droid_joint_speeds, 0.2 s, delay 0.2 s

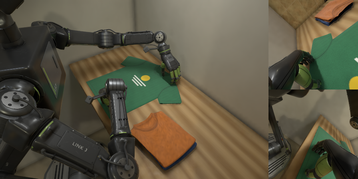R joints 54 27 -76 123 75 -69 -23, 258 35 22, 1 1 -100, -35 94 0, 63, tips 15 8 125, 21 85 125, 4 86 125, -12 86 122, -26 84 111. L joints 61 28 -51 59 84 -72 -52, 602 167 23, 0 1 -100, -35 93 1, 62, tips 15 -8 124, 21 -85 125, 4 -86 125, -12 -86 122, -28 -90 109. Torso joints 367. Base. Camera 306 -563 661, 11 73 -68, 98 -18 -5

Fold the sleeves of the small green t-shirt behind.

[-0.01, -0.01, -0.01, -0.02, -0.02, 0.01, 0.00, 0.35, 0.000, 0.000, 0.000, 0.000, 0.000, 0.000, 0.000, 0.000, 0.000, 0.000, 0.000, 0.000, 0.000, 0.000, 0.000, -0.02, 0.00, 0.00, 0.00, 0.00, 0.01, -0.02, 0.35, 0.000, 0.000, 0.000, 0.000, 0.000, 0.000, 0.000, 0.000, 0.000, 0.000, 0.000, 0.000, 0.000, 0.000, 0.000, 0.000, 0.000, 0.000, 0.00]
